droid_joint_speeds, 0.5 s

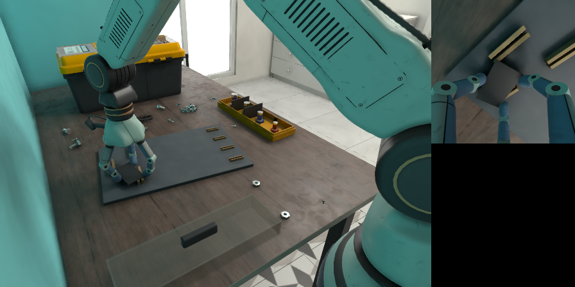R joints 8 32 93 2 44 105, 507 -71 29, 0 0 -100, -41 -91 0, 57, tips 0 -39 146, 29 19 146, -30 19 146. Torso joints 161. Base. Camera 91 358 453, 34 -78 -53, -92 -40 -1

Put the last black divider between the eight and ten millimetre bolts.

[0.00, -0.06, -0.01, 0.00, 0.07, 0.00, 0.70, 0.000, 0.000, 0.000, 0.000, -0.002, 0.001, 0.000, 0.000, 0.000, 0.000, 0.000, 0.000, 0.000]
